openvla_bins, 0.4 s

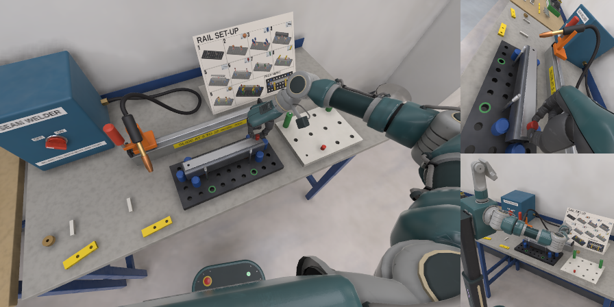R 92 -61 716, 1 51 86, -100 5 -2, 3, tips 15 33 124, 16 58 126, 6 45 63, -10 43 56, -22 42 51. Base. Head -9 59. Camera 701, 0 -51 -86

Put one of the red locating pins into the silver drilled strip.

128 131 133 128 128 128 0 128 128 128 128 128 128 128 128 128 128 128 128 128 128 128 128 128 128 128 128
